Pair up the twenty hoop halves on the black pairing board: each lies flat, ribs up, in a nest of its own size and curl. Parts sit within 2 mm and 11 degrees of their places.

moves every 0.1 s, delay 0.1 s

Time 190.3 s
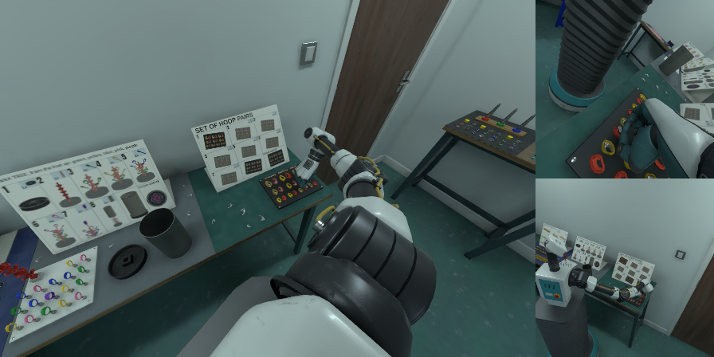C547 R543660387500600500428500430000t518538606i519552608m507544568r490541561l478540555e562589331 E452547

R499503498
R500501498
hold
hold
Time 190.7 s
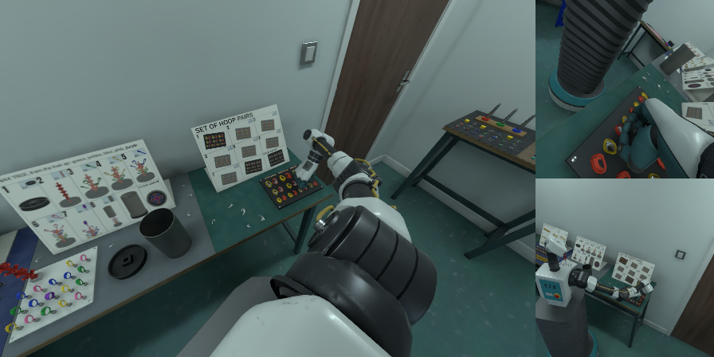C547 R543663387500600499428500430000t518538606i519552608m507544568r490541561l478540555e559591331 E452547

hold
hold
hold
R499497497
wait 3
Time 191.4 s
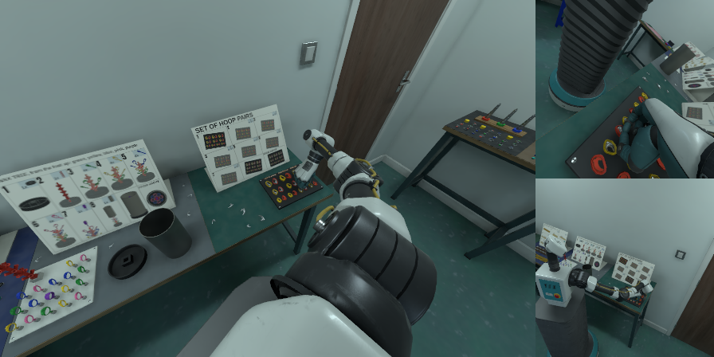C547 R542662387500600499428500430000t518538606i519552608m507544568r490541561l478540555e560591331 E452547

Rt500501499i500499499
Rt500500501i500499500
Rt500498500i500502500
Rt500495500i499505500
Rt500494500i499509500m500500502r500500502l500500501
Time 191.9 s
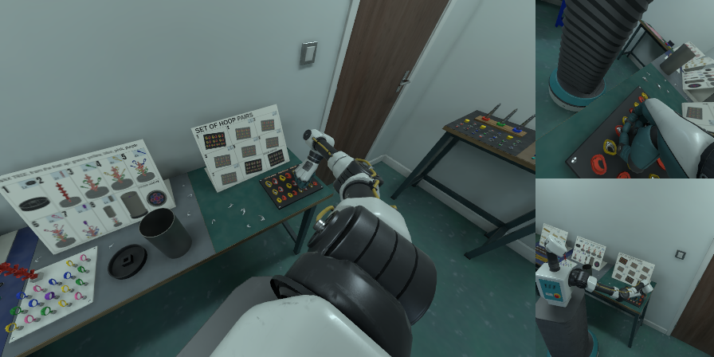C547 R543662387500600500428500430000t518538607i519552608m507544568r490541561l478540555e560591331 E452547

Rt500496500m500499503l501499502
Rm500499504l501499503
Rm500499504r500500502
Rm500500502r500500502l500500502
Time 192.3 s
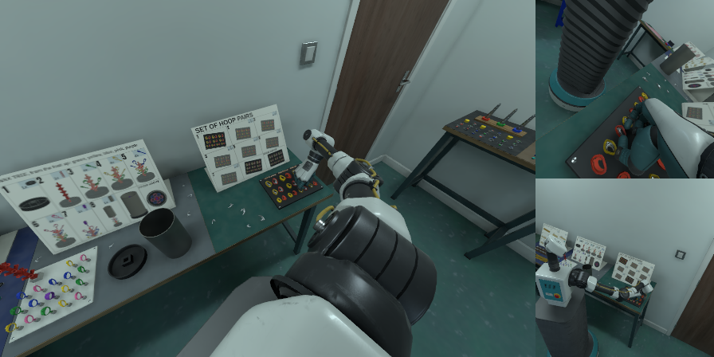C547 R543662387500600500428500430004t518533607i518561608m507543571r490541563l479539557e560591331 E452547

Rm500500502r500500502
Rr500500502l500500501
hold
Rr500499501
Rr500499501l500500501
R499496497
R499493497
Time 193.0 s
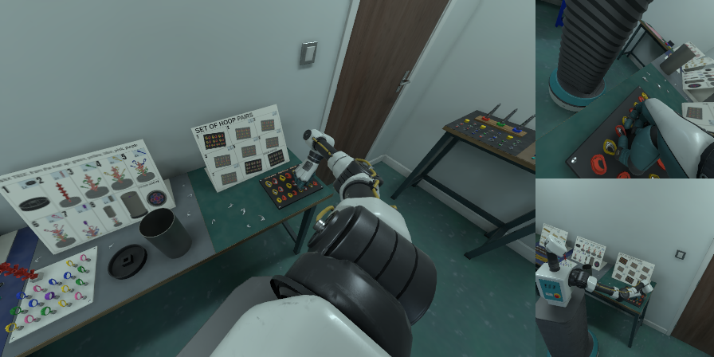C547 R542662387500600499428500430004t518533606i518561608m507543574r490540566l478539559e560591331 E452547

R500488498
R499484498500501500500
R495484496500503500500
R488486493501505500500
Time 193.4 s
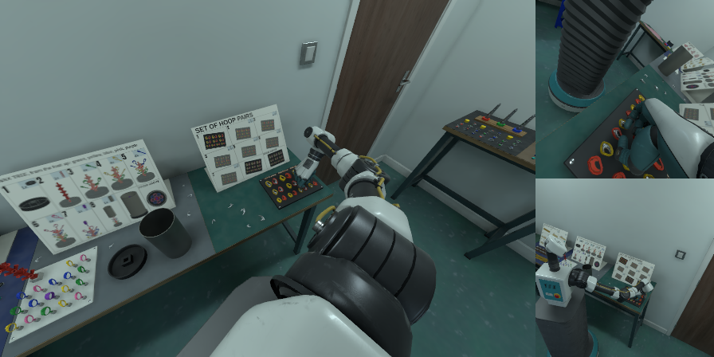C547 R542659387500600499428500430004t518533606i518561608m507543574r490540566l478539560e563588331 E452547

R477488488501507500500
R466490482500510500500
R456492477500512501500
R451495475500514501500
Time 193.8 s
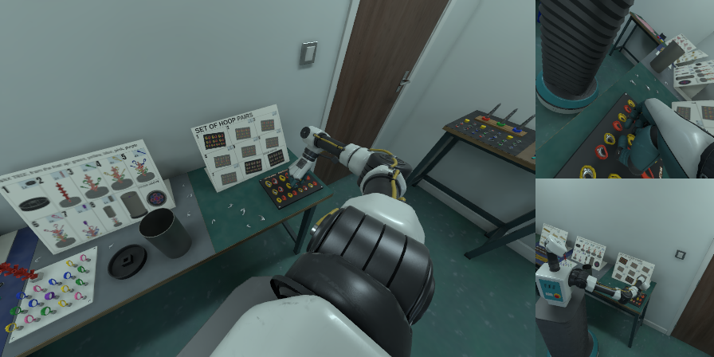C547 R534655383501600500422501438004t518533606i518561608m507543574r490540566l478539560e571581329 E452547

R449496474500515501500
R448497474500516501500
R450497475500515501500
R452497477500514501500
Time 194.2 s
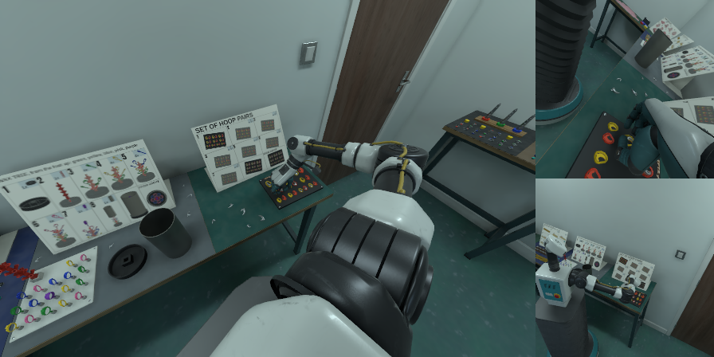C547 R512654372501600500410500457004t518533606i518561608m507543574r490540566l478539560e577573328 E452547

R455497479500513500500
R457497479500512500500
R457498479500512501500
R458499480501512501500
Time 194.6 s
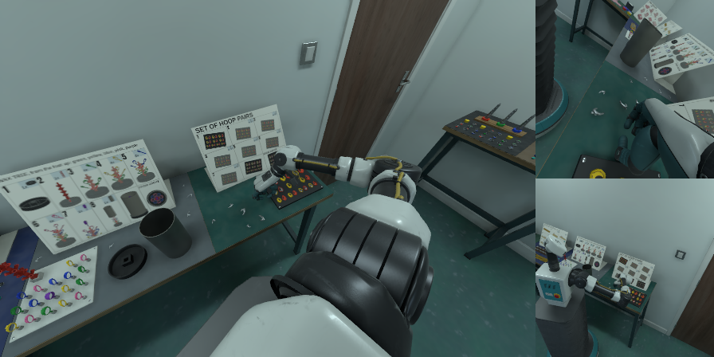C547 R494653363501600499404501473004t518533606i518561608m507543574r490540566l478539560e576582325 E452547

R459501480501512500500
R463502482501511500500
R470506486500509500500
R479509490500507500500
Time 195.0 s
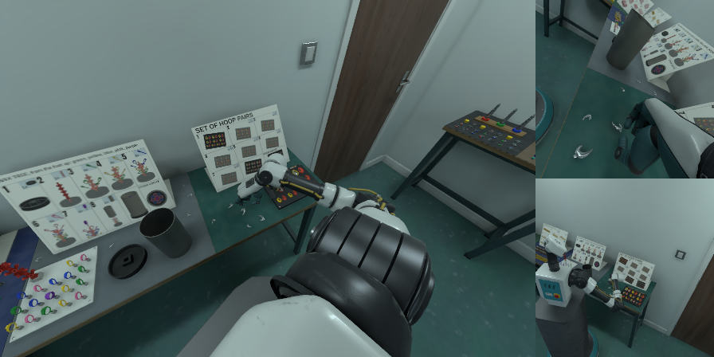C547 R479654356500600500401500489004t518533606i518561608m507543574r490540566l478539560e568604315 E452547

R487508493500505500500
R493506496
R497502498501501500500
R499500499
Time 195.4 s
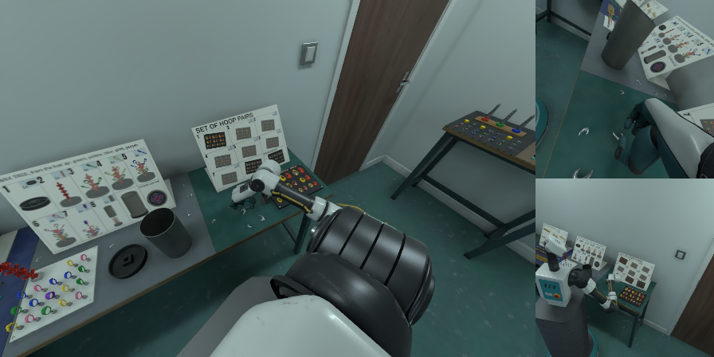C547 R474658354500600499400500495004t518533606i518561608m507543574r490540566l478539560e560615308 E452547

hold
R500499500500500500500
hold
R499499499
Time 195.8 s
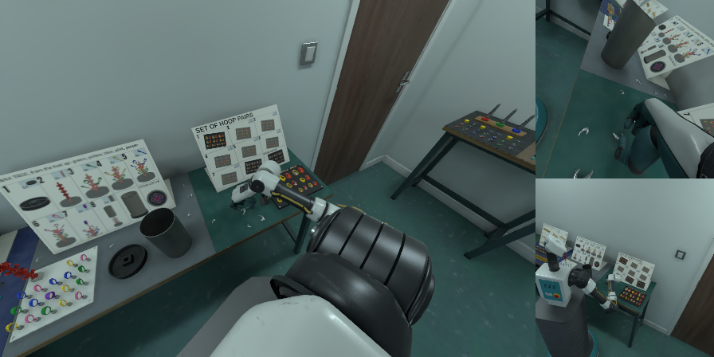C547 R474658354500600500400500495004t518533606i518561608m507543574r490540566l478539560e560615308 E452547

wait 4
R499499500
R499499501
R499500501
hold
hold
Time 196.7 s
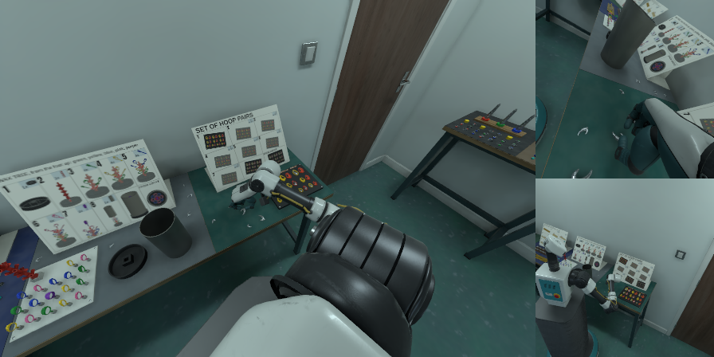C547 R474658354500600500400500495004t518533606i518561608m507543574r490540566l478539560e560615308 E452547

hold
R500505500
R500511501500501500500
R499515502
R499513502500501500500
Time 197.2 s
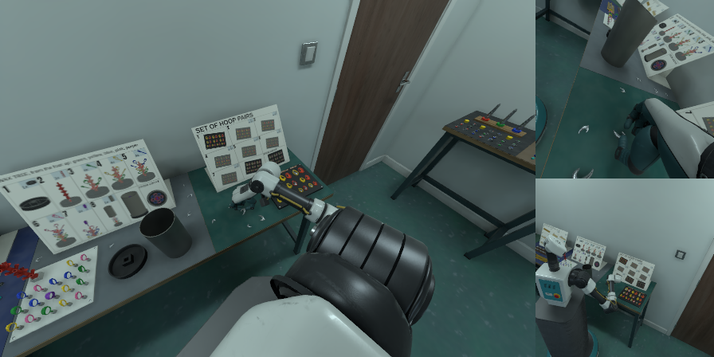C547 R474660355500600500400500496004t518533606i518561608m507543574r490540566l478539560e559616307 E452547

R499510501
R499508500
R499505499
R500503499
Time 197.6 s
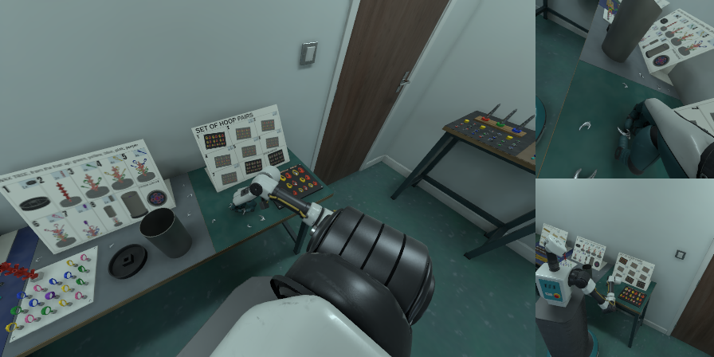C547 R474665355500600499400500497004t518533606i518561608m507543574r490540566l478539560e557619305 E452547

hold
hold
hold
Rt499505500i500495500
hold
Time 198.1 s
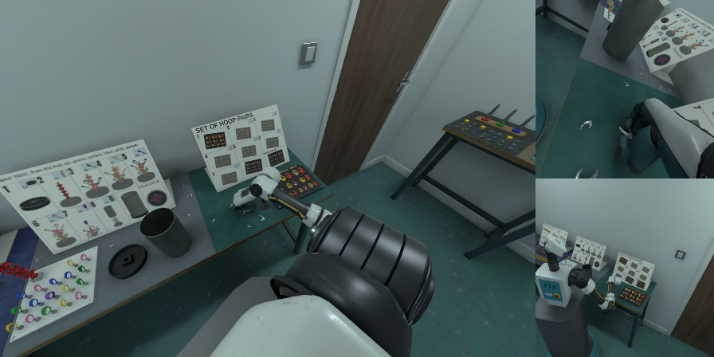C547 R474666355500600500400500497004t518533606i518561608m507543574r490540566l478539560e556619304 E452547

Rt500504500
Ri500495500
Rt500499500
Rt500497499i500499499
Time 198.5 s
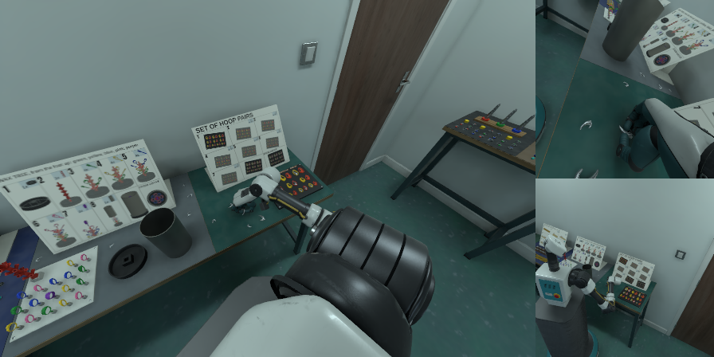C547 R474666355500600500400500497000t518537607i518556608m507543574r490540566l478539560e556619305 E452547

Rt500500498i500498498m500500499r500500498l501501498
Rm500500497r500500497
Rt501503499i501497499l501500497
Rt500501500i500498500m500500497r500500497l500500497
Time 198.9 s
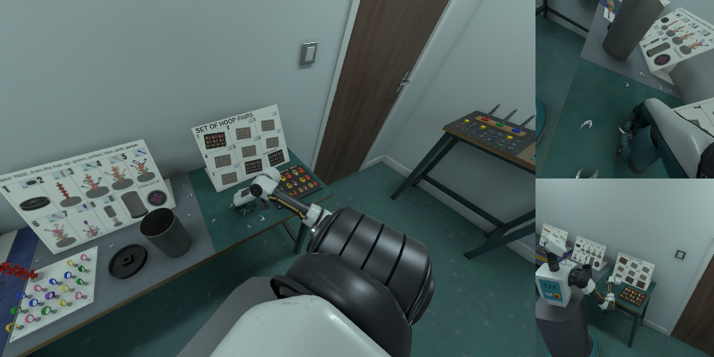C547 R474666355500600500400500497000t517536605i519555607m507543572r490540564l479540558e556619304 E452547

Rm500500497r500500497
Rt500502500
Rm500501498r500501499l500501499
R499499500i500498499
R499498500
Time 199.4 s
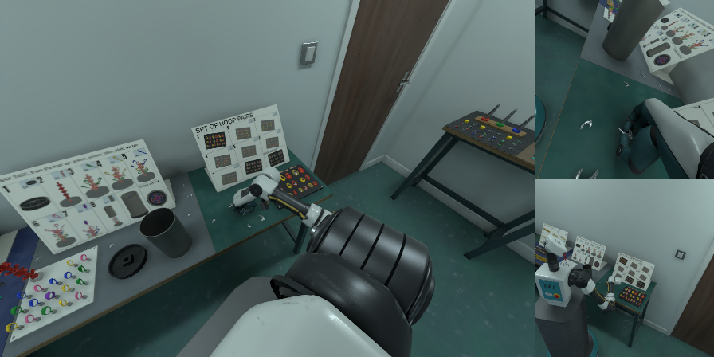C547 R474666355500600500400500497000t518536606i519555608m507543568r490540561l479540555e556619305 E452547

R499496500
R499493499
R499491499
R499490499
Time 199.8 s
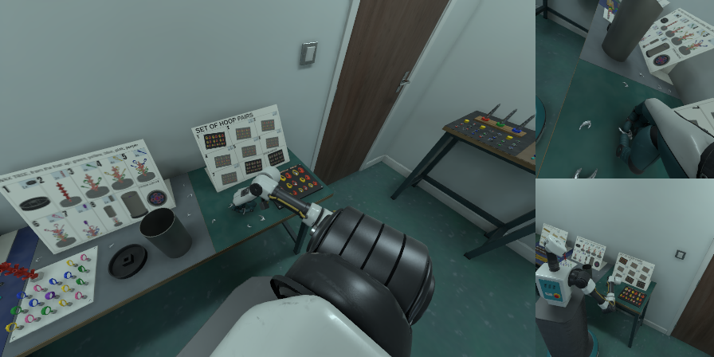C547 R474666356500600500400500497000t518536606i519555608m507544568r490541561l479540555e557618305 E452547

R499489499
hold
hold
hold
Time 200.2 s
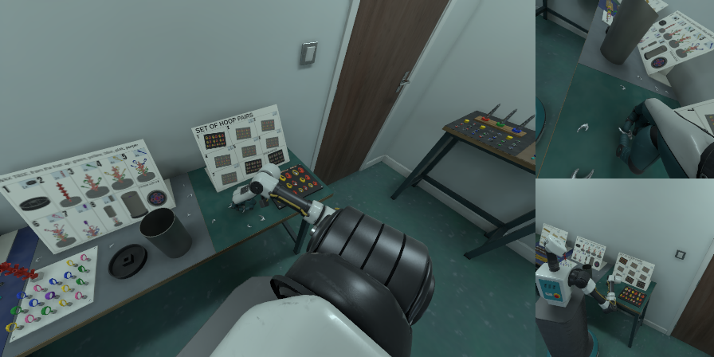C547 R474662356500600500400500497000t518536606i519555608m507544568r490541561l479540555e558617306 E452547

R501496500500503500500
R502494502500507500500
R503492504500511500500
R505491506500513500500
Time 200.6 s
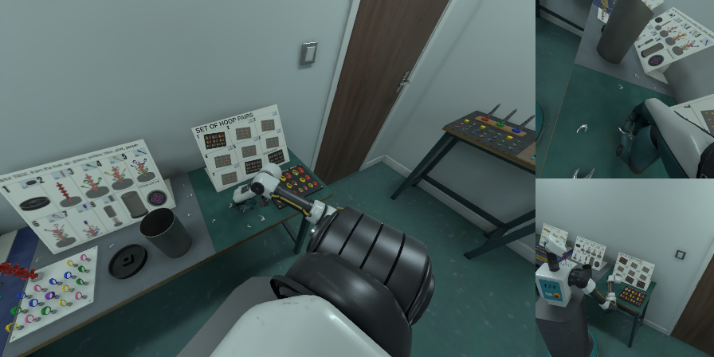C547 R475661356500600500400500503000t518536606i519555608m507544568r490541561l479540555e559616306 E452547

R508492509500517500500
R510493511501519500500
R511494512501520500500
R512494512500520499500
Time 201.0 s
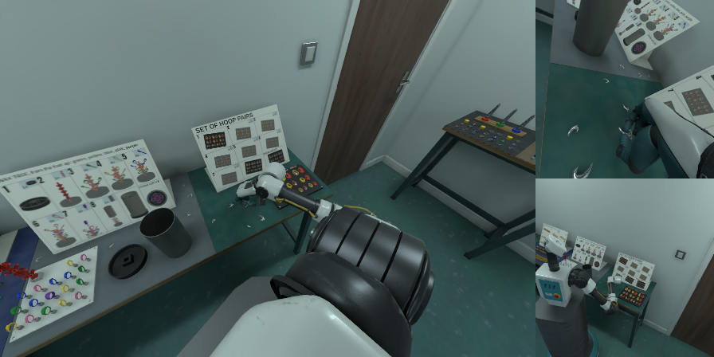C547 R478659360500600500403500523000t518536606i519555608m507544568r490541561l479540555e564613307 E452547

R512496513500521499500
R511496513500521500500
R511497513501520500500
R511497513501520500500
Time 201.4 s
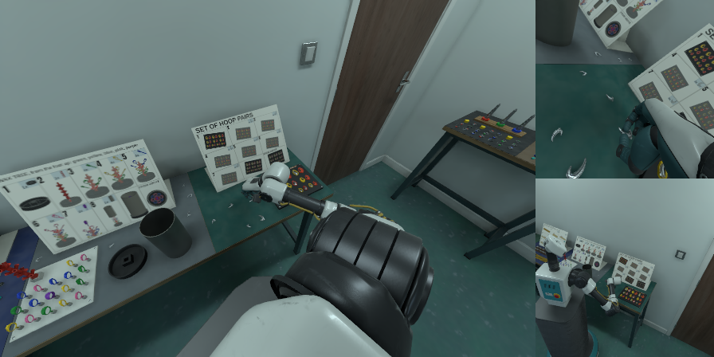C547 R484657366500600500415500553000t518536606i519555608m507544568r490541561l479540555e569611306 E452547

R512497513500521500500
R512497513500521499500
R512497513500521499500
R511497513500520500500
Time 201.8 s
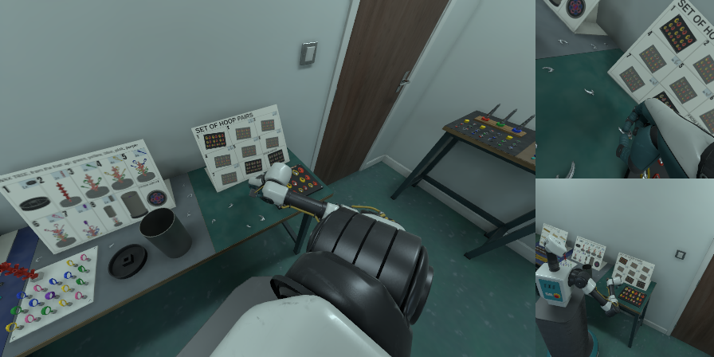C547 R488656371500600500431500573000t518536606i519555608m507544568r490541561l479540555e570610305 E452547

R511497513501520500500
R511497513501520499500
R512497513500521499500
R512497513500521500500
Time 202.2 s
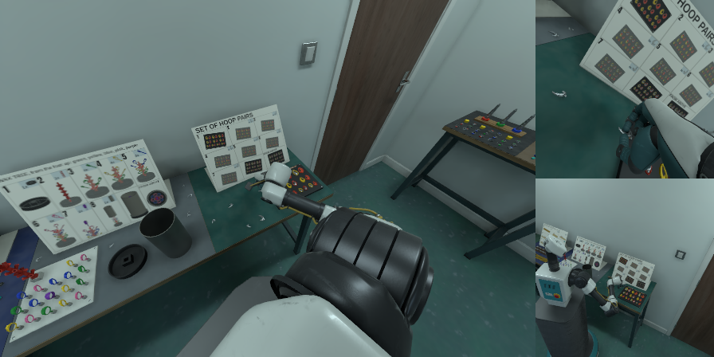C547 R493655376500600500454500589000t518536606i519555608m507544568r490541561l479540555e568612304 E452547

R512497513500520500500
R511497513500520499500
R512497513500521499500
R511496513501521499500
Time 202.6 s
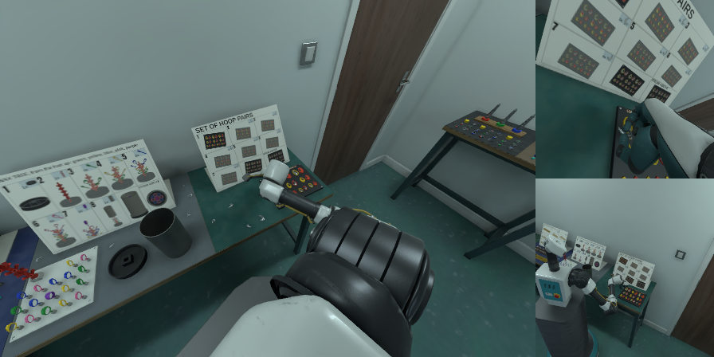C547 R498655382500600500482500598000t518536606i519555608m507544568r490541561l479540555e565614305 E452547

R512497513501520499500
R511497513500520500500
R512497513500520500500
R512496513500521499500
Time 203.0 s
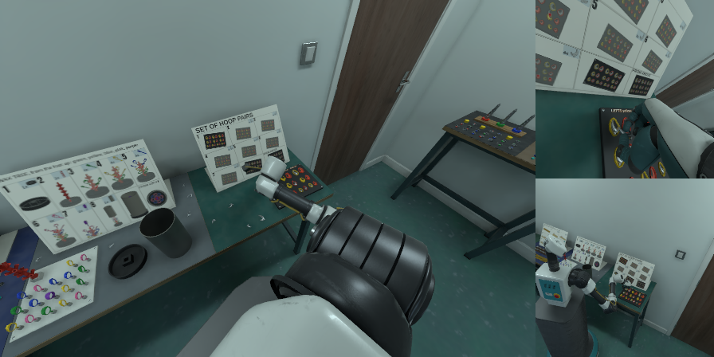C547 R504654388499600500514500599000t518536606i519555608m507544568r490541561l479540555e559616306 E452547

R512497513500521499500
R511497513500520500500
R512498513500520500500
R512498513500520499500
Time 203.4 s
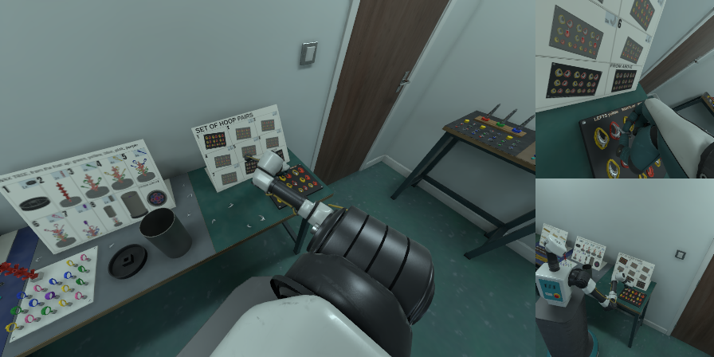C547 R508653393500600500539500592000t518536606i519555608m507544568r490541561l479540555e552618309 E452547

R512499513500521499500
R511500512501520500500
R510502511501519500500
R509504510500518499500
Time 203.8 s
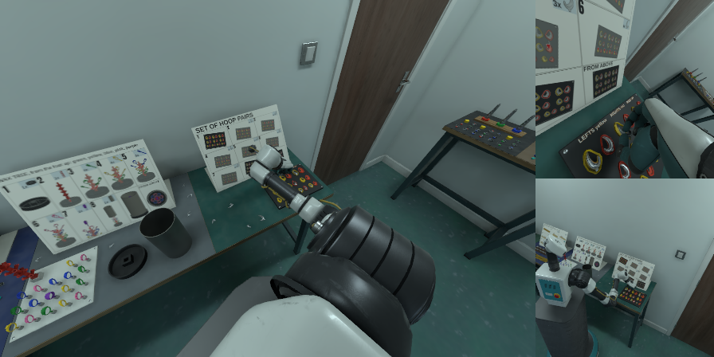C547 R514654398499600500563501577000t518536606i519555608m507544568r490541561l479540555e545618313 E452547

R507505507500515499500
R504505504500512500500
R502504501500508500500
R501501500
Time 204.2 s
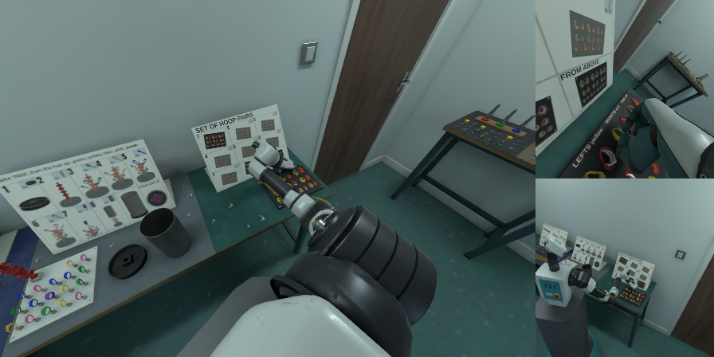C547 R517656402500600500578501562000t518536606i519555608m507544568r490541561l479540555e538617316 E452547

R500499499501501499500
hold
R500498499500500500500
R500498499
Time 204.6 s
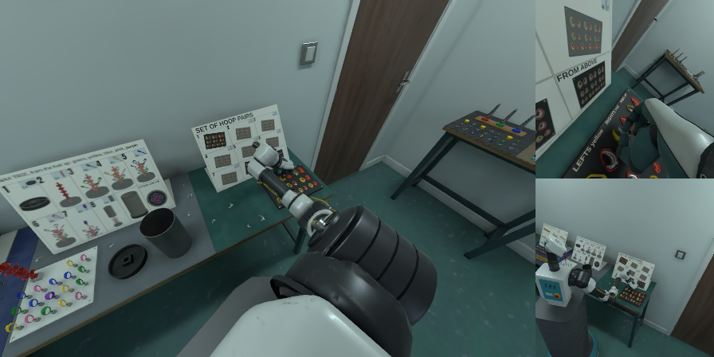C547 R517657402500600500581500559000t518536606i519555608m507544568r490541561l479540555e537618316 E452547

hold
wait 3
R500498498
hold
hold
